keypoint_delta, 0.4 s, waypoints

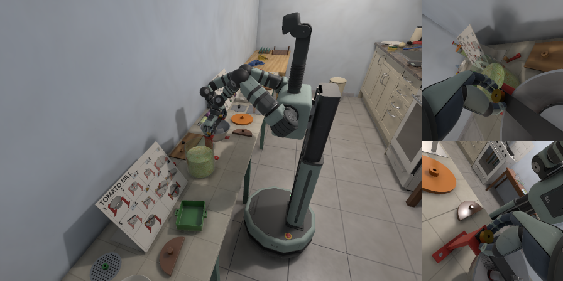R 29 684 1274, 0 100 1, 98 0 -18, 30, tips 12 17 104, 20 60 105, 6 61 105, -8 34 55. L -51 684 1062, 0 100 0, 64 0 77, 31, tips 13 -18 105, 20 -61 105, 5 -61 105, -8 -34 55. Base. Camera 1629, -3 57 82, 100 5 0

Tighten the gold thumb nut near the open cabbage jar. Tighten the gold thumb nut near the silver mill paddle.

R500499500510499499492499503t501505500i500496500m500495500r500500499 L499499500488501483514501516t501492499i499503500m500504499r500500500 B500500500
